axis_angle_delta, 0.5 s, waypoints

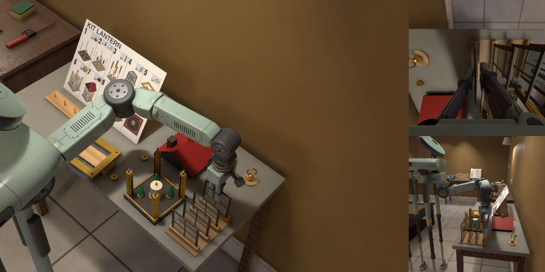R 594 -426 119, 0 0 -100, -99 15 0, 13. Base. Camera -303 -812 1504, 59 30 -75, 54 -84 8

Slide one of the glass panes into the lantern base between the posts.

position: 0.0 0.0 -0.1; rotation: 0.73 0.18 0.66 0.3; gripper: 0.0
